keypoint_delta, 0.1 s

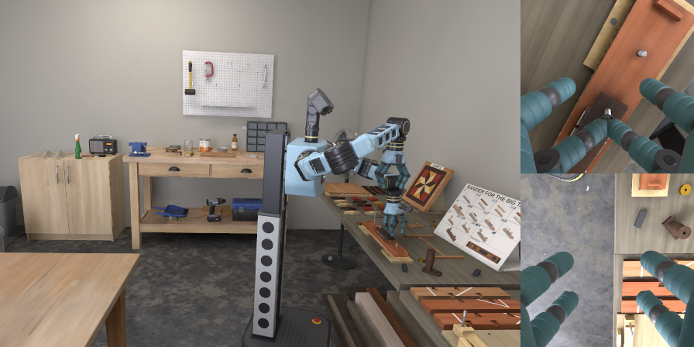R 511 312 1336, 0 100 0, 100 0 7, 50, tips 19 -33 131, 19 33 131, -19 33 131, -19 -33 131. L 620 570 1517, 8 99 -12, -84 0 -55, 48, tips 19 32 131, 19 -32 131, -19 -6 129, -19 6 129. Base. Camera 660, 1 21 98, 100 -4 0

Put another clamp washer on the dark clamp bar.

R500500500504500500495500499t500500500i500500500m500500500r500500500 L499504500498500495505500500t500500500i500500500m500512494r500488494
